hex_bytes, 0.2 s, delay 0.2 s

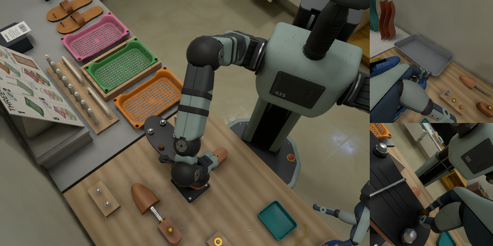R 58 907 329, -1 100 -2, 70 2 72, 5, tips 17 27 104, 13 51 106, 5 38 52, -9 36 46. L 316 739 120, -78 61 11, -13 -33 93, 81, tips 13 10 103, 18 -89 104, 3 -89 105, -11 -90 102. Base. Camera 1093, 0 88 48, 100 0 0

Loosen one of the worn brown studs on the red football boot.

8088037FD8078117F9FFF800800800800800800800800800800800800800800800800800800000800800800800800800800800800800800800800800800
